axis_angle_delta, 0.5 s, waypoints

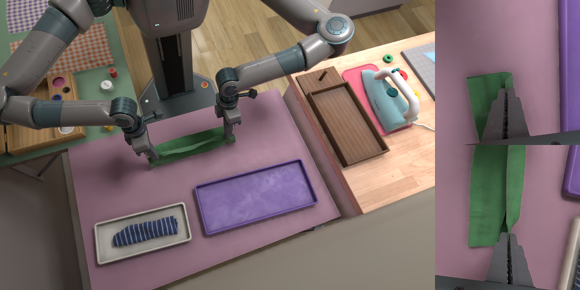R 535 -221 77, 23 12 -97, 97 -6 22, 3. L 540 69 75, 26 0 -97, 97 -3 26, 3. Base. Camera 896 -166 1019, -32 18 -93, 35 94 6

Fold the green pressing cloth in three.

right position: -4.7 0.1 -4.0; rotation: 0.55 -0.83 -0.14 11.1; gripper: 0.5
left position: -4.5 0.1 -3.8; rotation: -0.05 -1.00 -0.01 10.6; gripper: 0.5
base: 0.0 0.0 0.0
